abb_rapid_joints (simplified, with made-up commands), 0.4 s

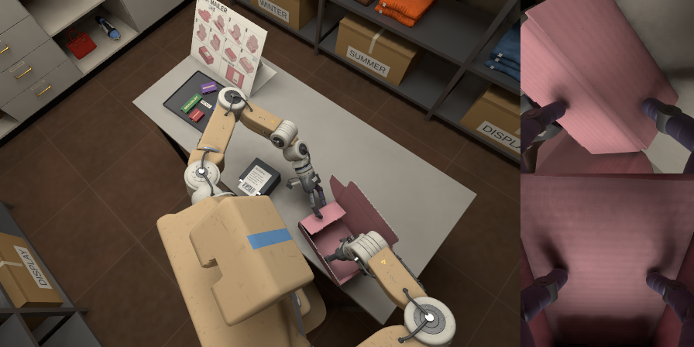R joints 99 3 -113 101 -57 2 5, 328 -28 19, -2 18 -98, -100 -4 1, 76, tips 0 -47 146, 0 46 147. L joints 80 56 -100 115 -30 14 24, 343 117 76, 1 -80 -60, 57 50 -65, 71, tips 0 41 141, 0 -47 141. Torso joints 457. Base. Camera 85 -104 1125, 11 40 -91, 88 -46 -9
T_ROB_R: MoveAbsJ [99.0,3.0,-112.5,100.8,-56.6,2.4,5.5], v10, fine, tool0;
T_ROB_R: g_MoveTo 76.2;
T_ROB_R: Set_thumb [0.0,-46.7,146.0];
T_ROB_R: Set_index [0.0,46.1,146.6];
T_ROB_L: MoveAbsJ [79.9,55.8,-100.3,115.1,-29.5,14.3,23.6], v10, fine, tool0;
T_ROB_L: g_MoveTo 71.3;
T_ROB_L: Set_thumb [0.0,40.7,141.1];
T_ROB_L: Set_index [0.0,-47.2,141.1];
Set_torso [457.4];
Set_base [0.0,0.0,0.0];

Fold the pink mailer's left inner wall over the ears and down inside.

T_ROB_R: MoveAbsJ [98.0,2.7,-113.3,101.0,-56.1,0.5,5.7], v10, fine, tool0;
T_ROB_R: g_MoveTo 75.9;
T_ROB_R: Set_thumb [0.0,-47.7,146.1];
T_ROB_R: Set_index [0.0,45.6,148.4];
T_ROB_L: MoveAbsJ [84.5,50.1,-100.7,122.7,-37.7,-4.1,38.0], v80, fine, tool0;
T_ROB_L: g_MoveTo 51.2;
T_ROB_L: Set_thumb [0.0,41.1,141.0];
T_ROB_L: Set_index [0.0,-37.1,142.0];
Set_base [0.0,-0.1,0.0];
